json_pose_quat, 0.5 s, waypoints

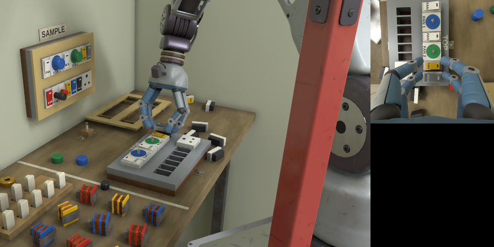R 812 63 847, -25 27 -93, 76 66 -1, 33, tips 18 -25 146, 18 25 147, -18 28 147, -18 -28 147. Base. Camera -35 469 1265, 80 -45 -40, -47 -88 5
{"arm": {"position": [0.812, 0.063, 0.847], "rotation": [0.172, -0.409, -0.893, -0.073], "gripper": 0.033, "thumb": [0.018, -0.025, 0.146], "index": [0.018, 0.025, 0.147], "middle": [-0.018, 0.028, 0.147], "ring": [-0.018, -0.028, 0.147]}, "base": [0.000, 0.000, 0.000]}

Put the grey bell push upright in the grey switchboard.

{"arm": {"position": [0.811, 0.064, 0.839], "rotation": [0.171, -0.408, -0.894, -0.072], "thumb": [0.018, -0.025, 0.147], "middle": [-0.018, 0.011, 0.142], "ring": [-0.018, -0.011, 0.142]}}
